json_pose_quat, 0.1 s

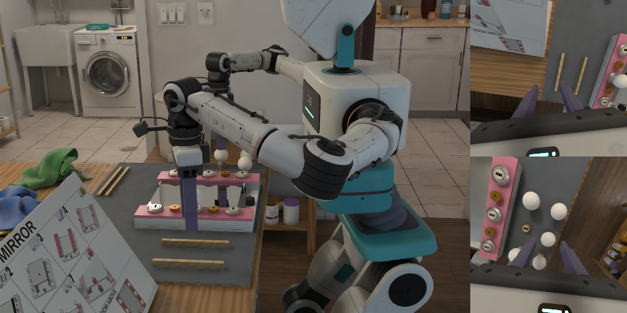R 367 -316 99, 0 0 -100, 2 -100 0, 62. L 460 320 155, 0 0 -100, 13 -99 0, 54. Base. Camera 430 1302 651, -6 -94 -35, -100 7 -2
{"right": {"position": [0.367, -0.316, 0.099], "rotation": [0.001, 1.000, 0.010, -0.001], "gripper": 0.062}, "left": {"position": [0.460, 0.320, 0.155], "rotation": [0.001, 0.998, 0.064, 0.001], "gripper": 0.054}, "base": [0.000, 0.000, 0.000]}

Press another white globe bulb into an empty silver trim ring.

{"right": {"position": [0.366, -0.315, 0.083]}, "left": {"rotation": [0.002, 0.998, 0.065, 0.002]}}
